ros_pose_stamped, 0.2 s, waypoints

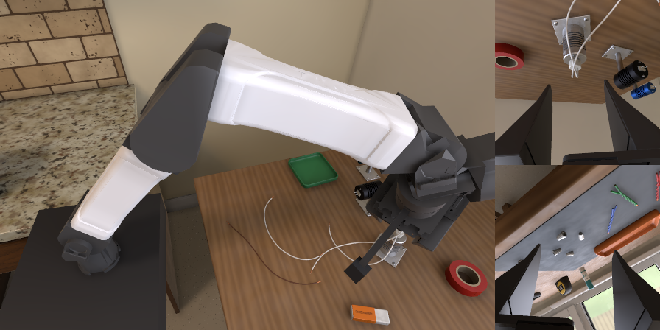R 300 -303 81, 71 11 -70, 37 79 50, 75. L 570 218 123, 49 34 -80, -56 83 1, 55. Camera 264 -6 544, 14 70 -70, 98 -19 1
right_pose: {position: {x: 0.3000, y: -0.3025, z: 0.0808}, orientation: {x: 0.276, y: 0.878, z: 0.172, w: 0.350}}
right_gripper: {position: 0.0750}
left_pose: {position: {x: 0.5699, y: 0.2175, z: 0.1227}, orientation: {x: -0.275, y: 0.908, z: 0.095, w: 0.301}}
left_gripper: {position: 0.0548}

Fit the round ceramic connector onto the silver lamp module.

right_pose: {position: {x: 0.3000, y: -0.3024, z: 0.0808}, orientation: {x: 0.276, y: 0.878, z: 0.172, w: 0.350}}
left_pose: {position: {x: 0.5611, y: 0.2117, z: 0.1270}, orientation: {x: -0.272, y: 0.911, z: 0.085, w: 0.300}}
